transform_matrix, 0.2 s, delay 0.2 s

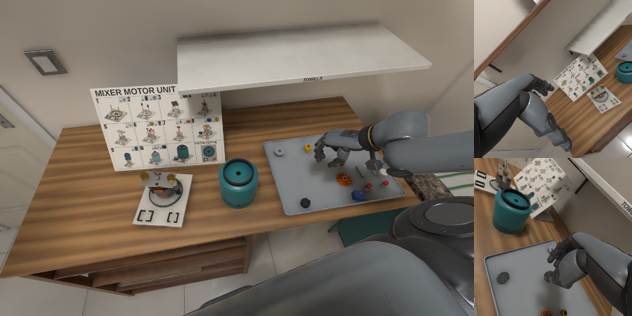R 383 -403 1070, 0 1 -100, 92 40 0, 18, tips 17 30 124, 25 64 125, 6 64 125, -13 40 67. L 390 328 1487, 0 1 -100, -94 35 0, 96, tips 17 13 122, 29 -106 123, 6 -107 125, -18 -107 121. Base. Head -20 54. Camera 119 -25 1590, 56 -20 -80, -34 -94 0
right matrix: -0.402 0.916 0.002 0.383 0.916 0.402 0.005 -0.403 0.004 0.004 -1.000 1.070; gripper: 0.018; thumb: 0.017 0.030 0.124; index: 0.025 0.064 0.125; middle: 0.006 0.064 0.125; ring: -0.013 0.040 0.067
left matrix: -0.345 -0.939 0.001 0.390 -0.939 0.345 0.008 0.328 -0.008 0.001 -1.000 1.487; gripper: 0.096; thumb: 0.017 0.013 0.122; index: 0.029 -0.106 0.123; middle: 0.006 -0.107 0.125; ring: -0.018 -0.107 0.121
base: 0.000 0.000 0.000
head: -0.343 0.935

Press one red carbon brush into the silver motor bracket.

right matrix: -0.437 0.900 0.004 0.377 0.900 0.437 0.005 -0.419 0.003 0.006 -1.000 1.068; thumb: 0.017 0.029 0.124; index: 0.025 0.065 0.125; ring: -0.013 0.040 0.066
left matrix: -0.345 -0.939 0.001 0.390 -0.939 0.345 0.007 0.328 -0.007 0.001 -1.000 1.487
